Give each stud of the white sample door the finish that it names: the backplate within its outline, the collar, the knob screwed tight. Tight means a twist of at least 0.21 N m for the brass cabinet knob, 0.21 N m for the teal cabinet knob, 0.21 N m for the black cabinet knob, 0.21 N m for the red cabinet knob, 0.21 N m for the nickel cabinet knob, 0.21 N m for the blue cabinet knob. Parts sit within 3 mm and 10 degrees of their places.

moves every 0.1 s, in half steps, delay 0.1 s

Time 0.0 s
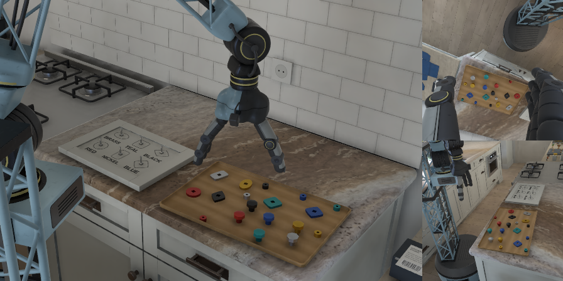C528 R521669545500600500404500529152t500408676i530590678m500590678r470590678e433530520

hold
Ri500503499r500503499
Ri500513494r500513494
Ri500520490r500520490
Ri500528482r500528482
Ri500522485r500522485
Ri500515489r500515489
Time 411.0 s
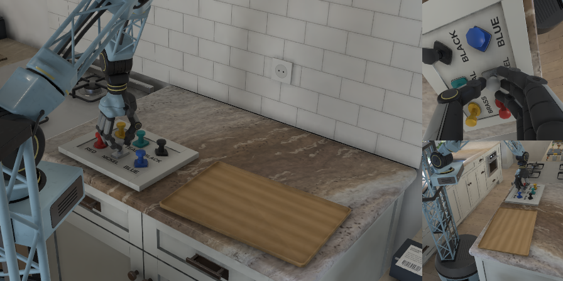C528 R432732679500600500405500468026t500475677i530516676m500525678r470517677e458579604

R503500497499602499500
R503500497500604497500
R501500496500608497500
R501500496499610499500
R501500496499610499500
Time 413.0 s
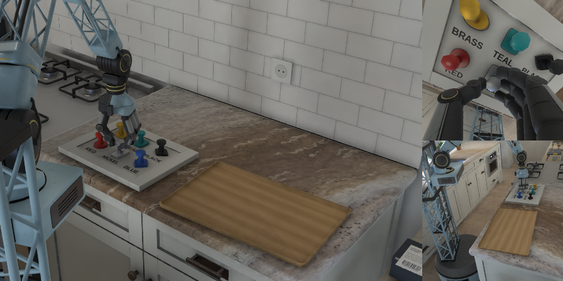C528 R431732679500600500591500459026t500476677i530516676m500525678r470516677e399571618

R499502501500610500500
R500502503500610500500e448518513
R501502501500608500500
R501500501500606500500
R501500501501606499500
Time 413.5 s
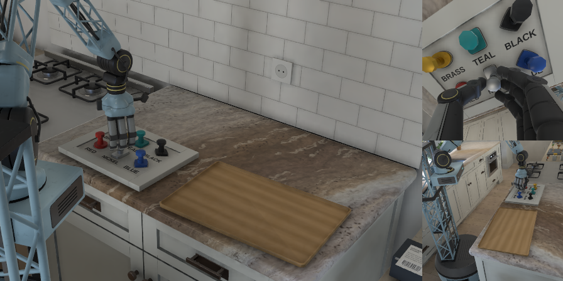C528 R431733679500600500518500402026t500476676i530516676m500526678r470516677e386575622

R501500501501606499500
R503500500501600499500
R503500500500594500500
R503500500500574500500
R503500500501550499500e455530509
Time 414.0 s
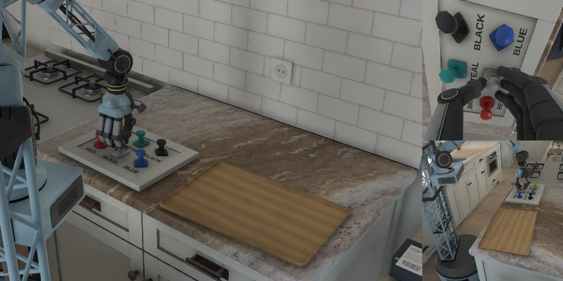C528 R431733679499600500439500421026t500476676i530516676m500526678r470516677e374581624

R501500501501528499500
hold
hold
hold
R500500500m500488497
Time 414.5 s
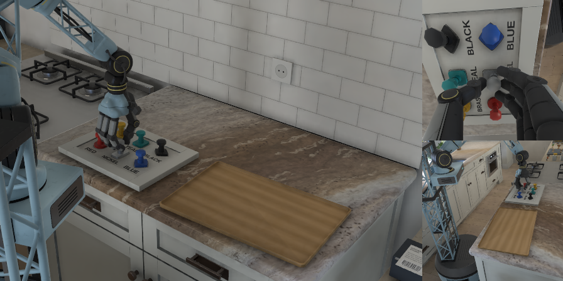C528 R432733679500600500429500430026t500476676i530516676m500526678r470516677e369584625

R500498500500494500500t500504499m500494499
R500494500500488500500t500499500m500500501
R499494499500476500500i500501500m500501500r500501500
R497498497500460500500t500499500
R500500497500436500500t500499500i500502500m500500499r500502500
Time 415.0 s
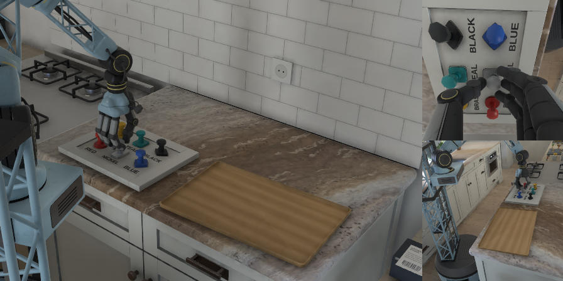C528 R431732679500600500441500419030t500474677i530517676m500527679r470517677e371582624

R501500499500414500500t500499499i500503500m500502499r500503500
R499498499500402500500t500494499i500507500m500505499r500507500
R499500499499398501500t500493499i500509501m500506500r500509501
R499500499499396501500t500495499i500508501m500503500r500508501
R500500500500396500500t500498500i500506501r500506501
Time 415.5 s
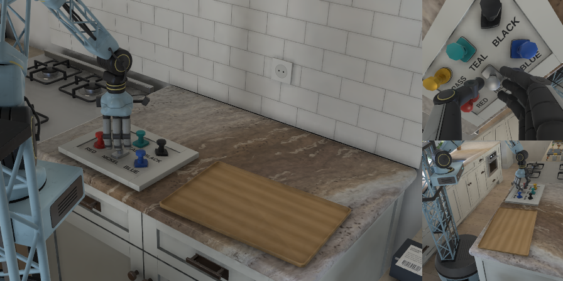C528 R431732679500600500522500402041t500468676i530525677m500532678r470525677e383576622

R500498500500394500500m500498500
R499498499499392501500t500501500m500497500
R500500500499390501500
R500500497499388501500
R500500497500388503500
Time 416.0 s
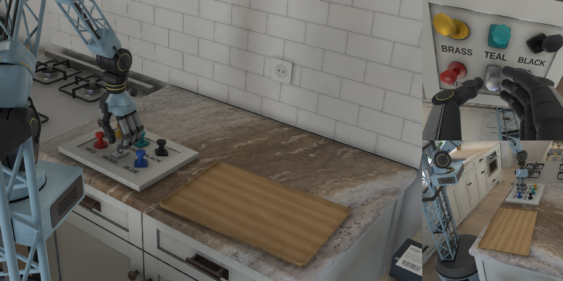C528 R431732679501600500593499463038t500468676i530528678m500530678r470528678e396571619

R500498497500386503500
R501500499499386501500
R501500499500386500500
R500500500500386503500
R501498499500386503500
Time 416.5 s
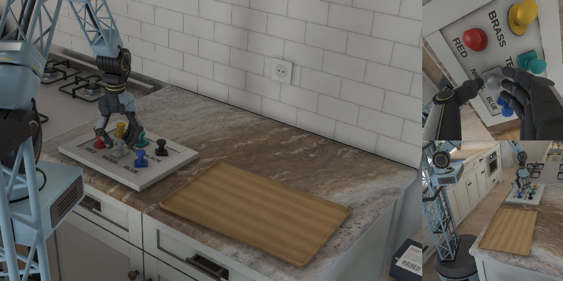C528 R431732679500600500580500559037t500468676i530528678m500529678r470528678e412568615

R503498500499386501500
R500500500500386500500
R500500500499386501500
R503500500499386501500
R504500501500386503500
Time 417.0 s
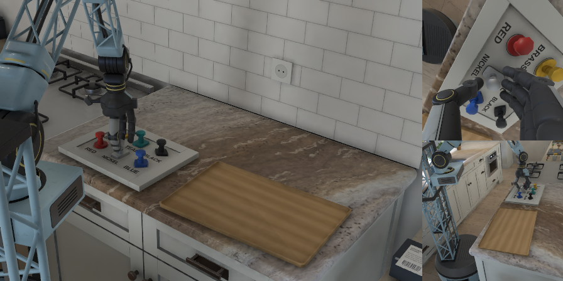C528 R432732679501600500491500600037t500468676i530528678m500529678r470528678e426569612

R501500499500386503500
R501500499500388500500
R500500500500388500500
R499502501499388501500
R501500501499388501500
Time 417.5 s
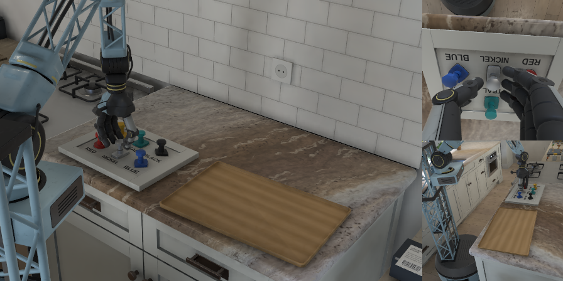C528 R432732679500600500411501545037t500468676i530528678m500529678r470528678e441572608

R501500501501392501500
R499500501501394501500
R499500501500396500500
R501500501499396501500
R500502500499396501500
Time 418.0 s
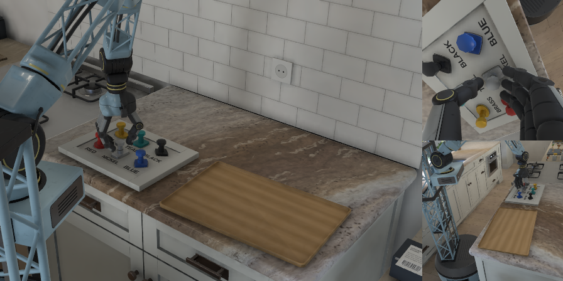C528 R432732679500600500411500454037t500468676i530528678m500529678r470528678e455577605

R500500500500398500500
R499500499500400500500
R497500500501402501500
R500502500501404501500
R500502500500406500500e563550481
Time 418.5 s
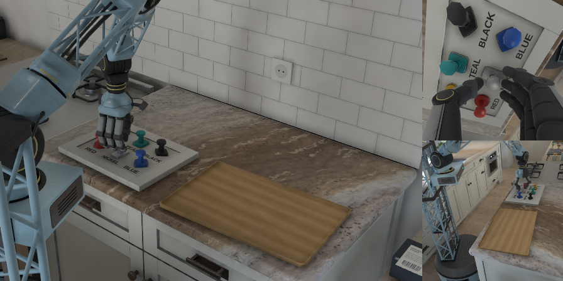C528 R432732679500600500480500402037t500468676i530528678m500529678r470528678e467584601

R497500500500410500500e568558479
R500500500500420500500
R500500500500442500500
R497500500500466500500
R500500500500486500500
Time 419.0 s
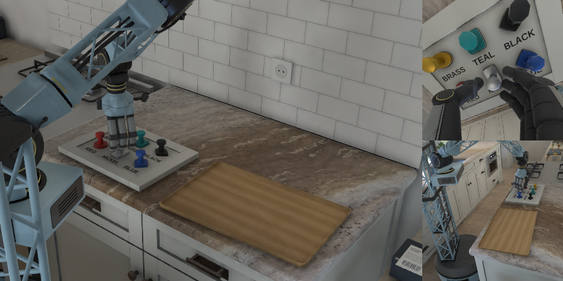C528 R431732679501600500540500408037t500468676i530528678m500529678r470528678e477593598

R501500499
hold
hold
Rt500503500i500498500m500497500r500498500
R500500500t500506500i500495500m500494500r500495500
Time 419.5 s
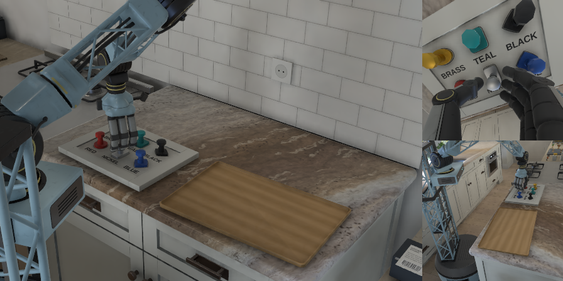C528 R432732679500600500541500409037t500469676i530528678m500529678r470528678e477593598

R500500500499502501500t500509500i500491500m500491500r500491500
Rt500501500i500501500m500499500r500501500
R501500501500502500500t500502499i500501500m500499499r500501500
R499500501500504500500t500505497i500501499m500497498r500501499
R499500501500510500500t500509497i500497499m500495498r500497499
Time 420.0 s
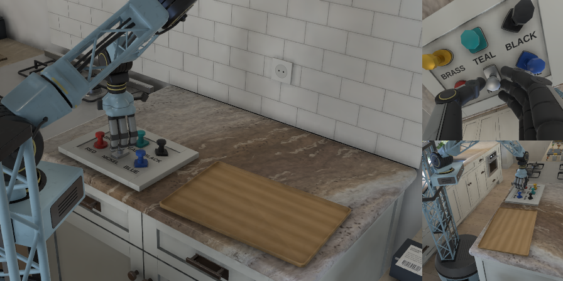C528 R432732679500600500539500408029t500474675i530525678m500526678r470525678e477593598

R500500500500522500500
R500500500500544500500i500496499m500493498r500496499
R501500499500564500500t500507498i500497500m500492498e482480504
R501500499500580500500
R501500499500588500500m500491498r500498500
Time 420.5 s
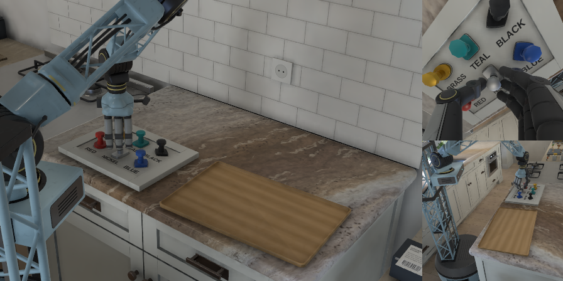C528 R432732679500600500497500400027t500476675i530520677m500526678r470521676e473590600

R501500499500592500500i500499500
R501498499499594499500t500508498e462470510
R501500499499596499500
R501500499500598497500i500499500
R501500499501600499500m500490498r500499500
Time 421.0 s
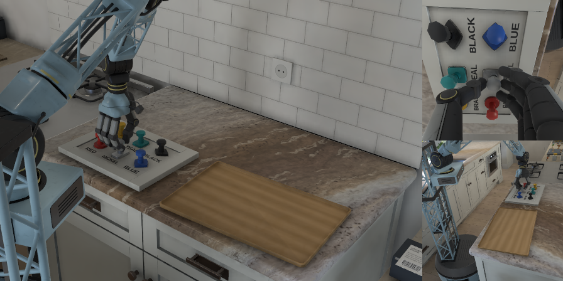C528 R432732679500600500423500436027t500476675i530520677m500526678r470519676e462582603

R501500499500600500500
R501500499500600500500i500499500e459476510
R500500497499602499500
R500500497499604499500
R500500497500606500500
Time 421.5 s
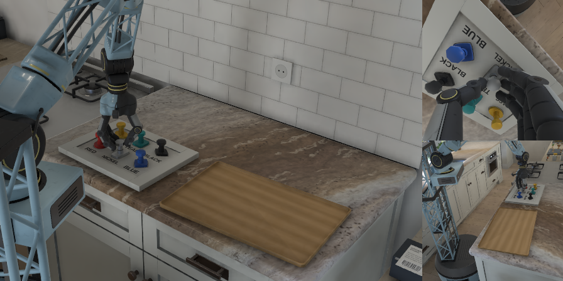C528 R432732679500600500402500521027t500476675i530519677m500526678r470519676e451575606

R500500497501608499500
R500500497500610497500
R499500499499610499500
R499500499499610499500
R499500499500608500500
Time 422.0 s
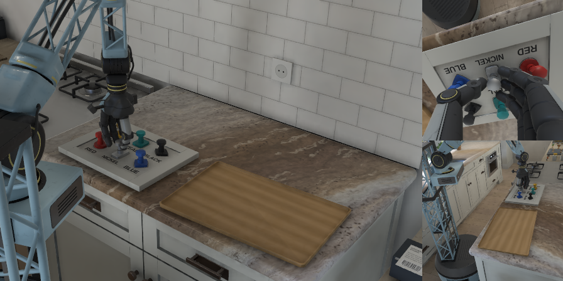C528 R432732678500600500462500593027t500477675i530518677m500527679r470519676e436570610

R499500499499608499500
R499500499499610499500
R500500500499610499500t500508498i500499500m500488497r500499500
R500500500500610497500
R500500500500610497500e448498513
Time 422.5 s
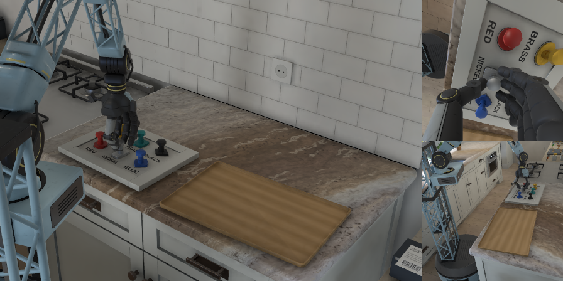C528 R431732678500600500555500583026t500476675i530518677m500526679r470518676e421569613

R500500500500610500500
R500500500500610500500
R500500500499608499500
R500500500500608497500
R500500500500610497500
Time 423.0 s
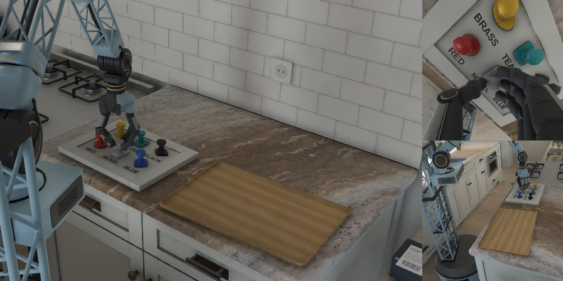C528 R431732679500600500600500501026t500476676i530518677m500526679r470518676e407569617

R500500500501610499500
R501502501500610500500
R503502500500610500500
R503500500499610499500
R501500499500608497500t500510497i500499500r500499500
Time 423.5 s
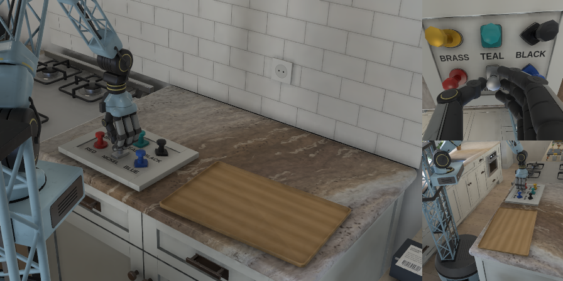C528 R431732679499600500556500417026t500476676i530518677m500526679r470518676e393572620

R501502499500608497500
R501502499501608499500
R503500500500606500500
R501500499500598500500
R501502499499590499500
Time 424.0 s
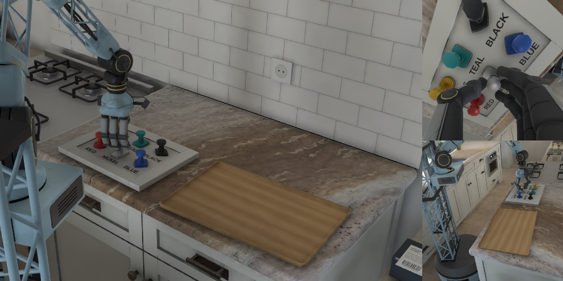C528 R431732680499600500466500406026t500476676i530517677m500526679r470517676e379578623

R501500499499570499500
R501500499500546500500e456526508
R501500499500524500500
hold
hold
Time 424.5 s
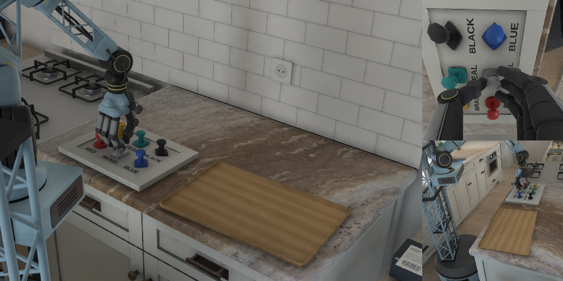C528 R432732680500600500433500425026t500476676i530517677m500526679r470517676e370583624

hold
R500500497500496500500t500508497m500489497
R500500497500490500500t500503499m500495499
R499500499500476500500t500499500m500501500
R499500499500460500500i500501500r500501500
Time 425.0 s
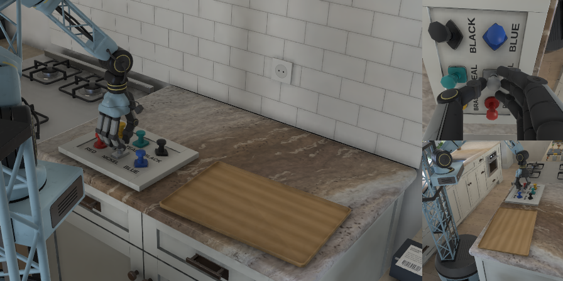C528 R431732679500600500440500420028t500475676i530517677m500527679r470517676e371583624

R499500499500436500500i500502500m500501500r500502500
R499500499500414500500t500499500m500501500
R499500499500402500500t500498500i500503500m500503500r500503500
R499498499499398501500t500494500i500508501m500506500r500508501
R499498499499396501500t500494499i500509501m500503499r500509501
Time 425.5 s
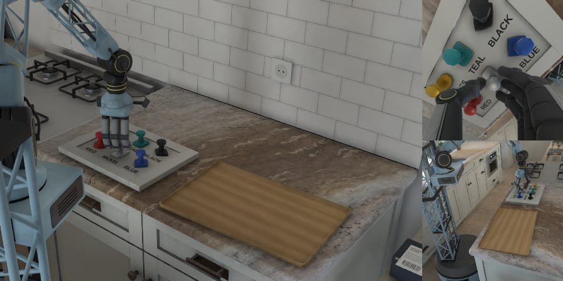C528 R431732679500600500509500400034t500472676i530520677m500530679r470520676e381577622

R499500499500392503500i500508501m500500499r500508501
R500500500501392501500t500498500m500498499r500505501
R501500499500392500500
R500498500499392501500t500501501
R499500499499390501500t500501500i500501500m500499500
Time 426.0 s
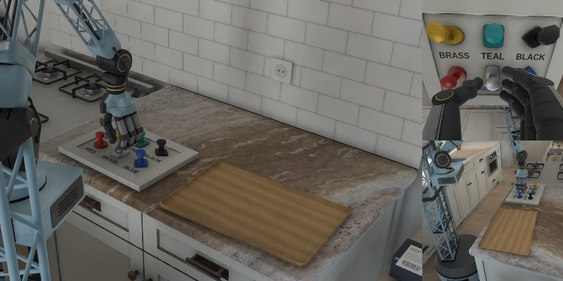C528 R431732679500600500587499450039t500468676i530528678m500530678r470528678e395572619

R501498499500388503500
R500498497500386503500
R501500499500386503500
R501502499499386501500
R501500499500388500500
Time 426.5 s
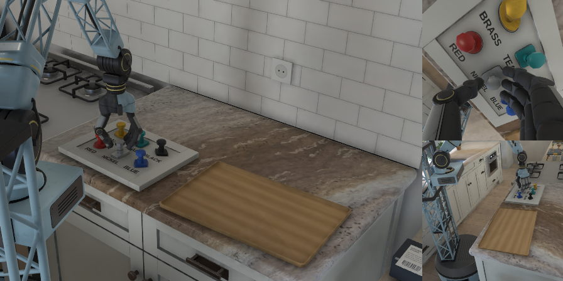C528 R431732679500600500588500548037t500469676i530529678m500529678r470528678e410569616

R501498499501388501500
R501498499500388503500
R503500500499388501500
R501500501499386501500
R500500500499386501500
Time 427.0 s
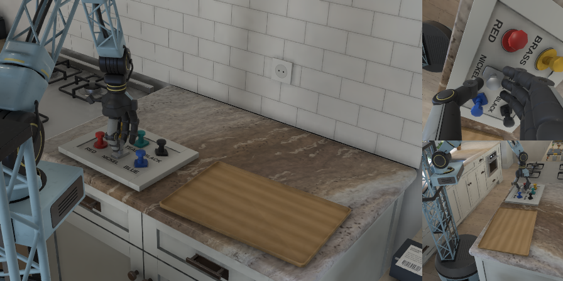C528 R431732679500600500507500600037t500469676i530529678m500529678r470528678e425569613

R503500500500388503500
R503500500501388501500
R501500501501388501500
R499500501500386500500
R500502500499388501500
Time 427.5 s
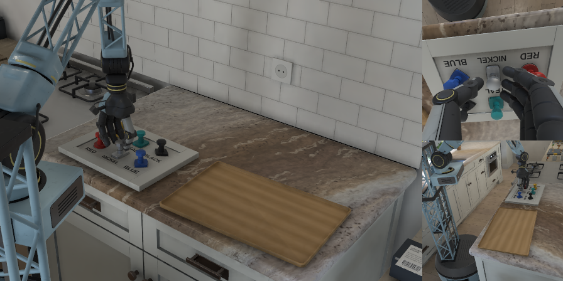C528 R432732679500600500419500559037t500469676i530529678m500529678r470528678e440571609

R501500501499390501500
R500500500500394500500
R499500501501396501500
R497500500501396501500
R501500501499398501500
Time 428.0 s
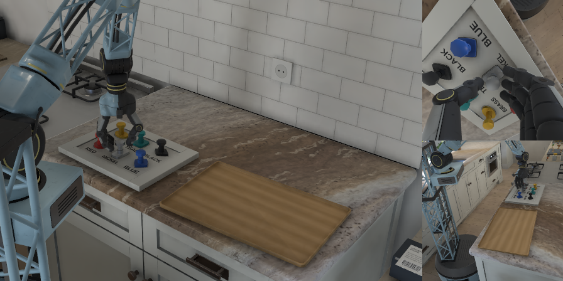C528 R432732679500600500405500468037t500469676i530529678m500529678r470528678e454577605

R500500500500398500500
R499502501500400500500
R499502499501400501500e552532484
R500500500500402503500
R499500499499402501500e559544482
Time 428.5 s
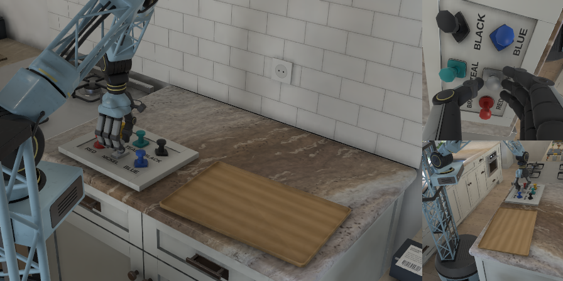C528 R432732679500600500466500406037t500469676i530529678m500529678r470528678e466584602

R497500500500404500500e563552481
R497500500501408501500
R500500500501424501500
R500500500500446500500e521520493
R499502499500470500500
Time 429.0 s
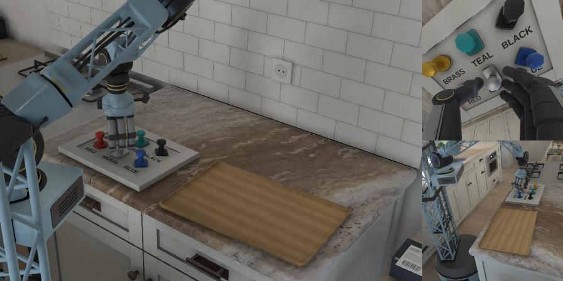C528 R431732679500600500537500407037t500469676i530529678m500529678r470528678e477594598

hold
R500500500
hold
hold
Rt500504500i500497500m500496500r500497500
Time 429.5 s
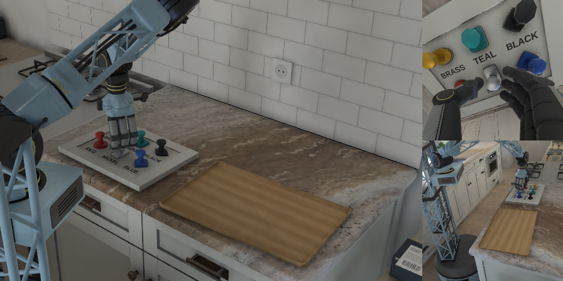C528 R431732679500600500541500409037t500469676i530529678m500529678r470528678e478595598

Rt500507500i500494500m500493500r500494500
R499500501t500510500i500491500m500490500r500490500
R500500503500502500500t500501500i500501500m500499500r500500501
Rt500502499i500501500m500498499r500501500
R500500500500504500500t500506497i500501499m500495498r500501499
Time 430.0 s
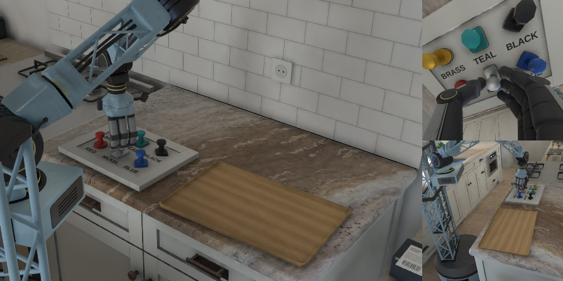C528 R431732679500600500540500409029t500474676i530525678m500527679r470524678e478595598

R500500500500512500500t500509496i500497499m500494498r500498498
R500500500501522499500t500508497
R500500500501542499500t500509497i500496499m500492498r500496499
R501498499500562500500
R503498500500580500500e476478507
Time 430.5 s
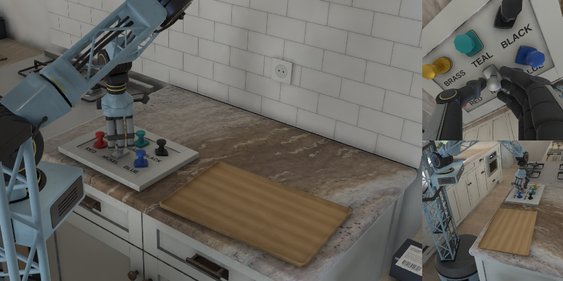C528 R432732679500600500513500401027t500476675i530521676m500526678r470520676e475591599

R503498500500590500500
R501500499500594500500t500508498i500499500m500491498
R501500499500594500500
R501498499500596500500
R501498499500598500500
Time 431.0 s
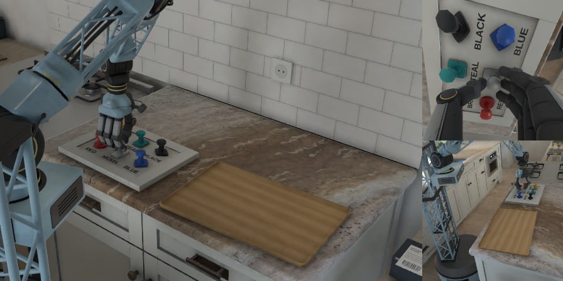C528 R432732679500600500436500423027t500476675i530520676m500526678r470519676e466584602

R500500497499600499500e458472512
R500500497499600499500
R500500497499600499500
R500500497501602499500
R500500497501604499500
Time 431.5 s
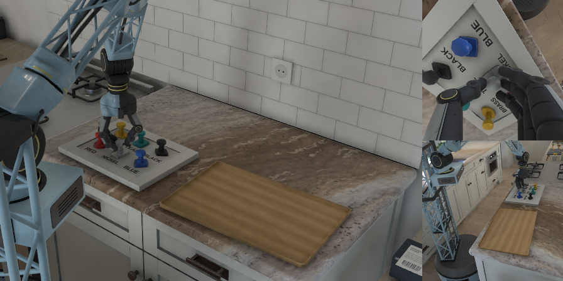C528 R432732679500600500400500502027t500476675i530519676m500526679r470519676e454577605

R500498497500606500500
R500500497499608499500
R499500499499610499500
R499498499499610499500t500508497i500499500m500489497r500499500
R499500499500608500500
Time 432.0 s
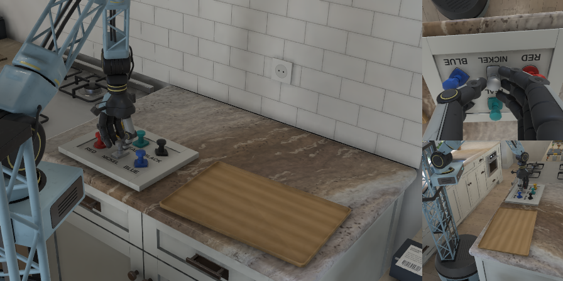C528 R432732678500600500445500583027t500477675i530519676m500527679r470519676e440572609

R499500499501608499500e448486513
R499498499500610497500
R499500499499610499500
R499500501499610499500
R499498501500610500500
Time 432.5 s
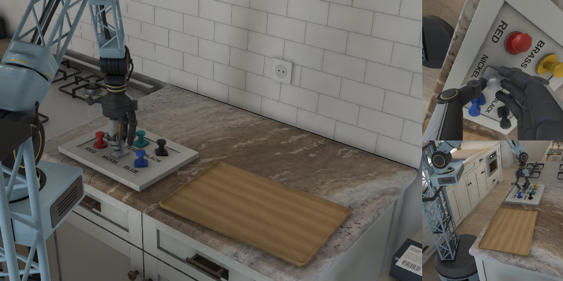C528 R431732678500600500538500592026t500477675i530519676m500527679r470518676e426569613

R499498501501610499500
R500500500500610497500
R500500500499610499500
R501500501500608500500
R501498501501608499500
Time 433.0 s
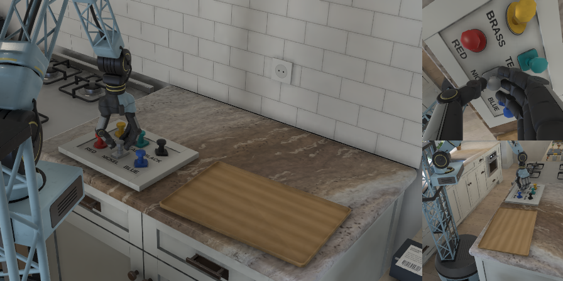C528 R431732679499600500598501520026t500476675i530519676m500526678r470518676e411569616

R501498501500610497500
R500500500499610499500e446510512
R501500501500610500500
R503500500501610499500
R501498501500610497500
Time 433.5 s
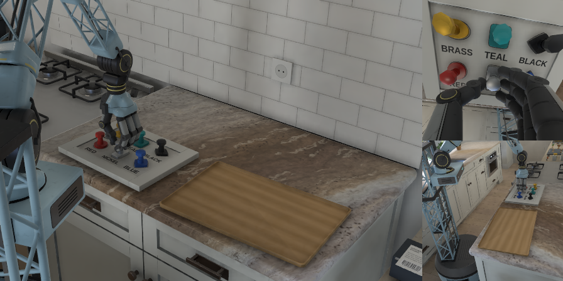C528 R431733679500600500571500430026t500476675i530519676m500526678r470518676e397572619

R503498500499608499500
R503500500500608500500
R501500499501608499500
R501500499500606497500
R501500499500600497500
